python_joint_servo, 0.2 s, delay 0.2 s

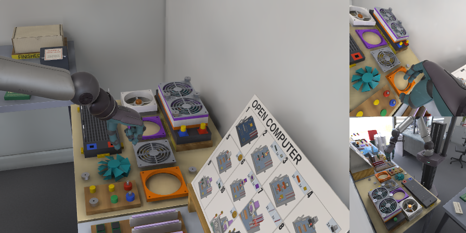R joints 82 33 73 108 -21 30 -20, 511 -131 182, 0 0 -100, 97 23 0, 34, tips 15 23 124, 24 71 125, 6 71 125, -10 40 66, -21 39 60. Torso joints 623. Base. Camera 245 -1001 848, 36 76 -54, 91 -41 2
arm.servo_j([1.438, 0.570, 1.266, 1.879, -0.371, 0.526, -0.348])
arm.gripper.move(0.034)
arm.move_thumb(0.015, 0.023, 0.124)
arm.move_index(0.024, 0.071, 0.125)
arm.move_middle(0.006, 0.071, 0.125)
arm.move_ring(-0.010, 0.040, 0.066)
arm.move_little(-0.021, 0.039, 0.060)
torso.move(0.623)
base.move(0.000, 0.000, 0.000)

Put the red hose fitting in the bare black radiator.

arm.servo_j([1.435, 0.571, 1.263, 1.879, -0.373, 0.524, -0.347])
arm.move_thumb(0.014, 0.022, 0.124)
arm.move_ring(-0.010, 0.040, 0.067)
arm.move_little(-0.021, 0.040, 0.059)
torso.move(0.579)
